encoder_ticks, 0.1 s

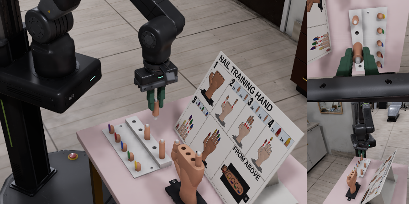R joints 9 36 89 0 56 26, 524 -136 197, -1 0 -100, -57 -82 0, 18. Torso joints 506. Camera 1022 -1111 1018, -37 71 -60, 89 46 0
2146,2453,3057,2048,2686,2343,18,506

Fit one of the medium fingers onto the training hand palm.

2174,2491,2948,2046,2756,2317,1,506
